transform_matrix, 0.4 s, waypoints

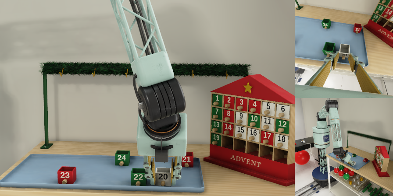R 792 -132 42, 1 67 -74, 100 -2 0, 43. Base. Camera 796 -1362 448, -4 99 -15, 100 4 1
matrix: 0.015 1.000 0.014 0.792 0.744 -0.020 0.668 -0.132 0.669 0.000 -0.744 0.042; gripper: 0.043
base: 0.000 0.000 0.000

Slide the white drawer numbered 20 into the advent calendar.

matrix: 0.028 0.999 0.019 0.796 0.740 -0.033 0.672 -0.136 0.672 -0.004 -0.740 0.095; gripper: 0.033
